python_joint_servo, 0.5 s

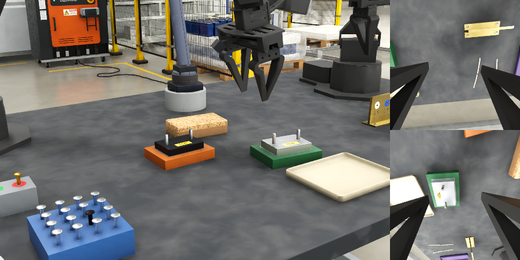R joints 54 32 63 8 76 -38, 359 -21 923, -1 20 -98, -100 0 1, 66. L joints 37 3 96 -1 83 37, 355 256 972, -1 4 -100, 1 100 4, 66. Camera 1015 -413 1102, -87 38 -31, 40 92 -1
right.servo_j([0.934, 0.560, 1.104, 0.133, 1.328, -0.662])
right.gripper.move(0.066)
left.servo_j([0.641, 0.053, 1.679, -0.022, 1.443, 0.638])
left.gripper.move(0.066)

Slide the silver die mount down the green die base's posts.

right.servo_j([0.929, 0.376, 1.300, 0.133, 1.306, -0.672])
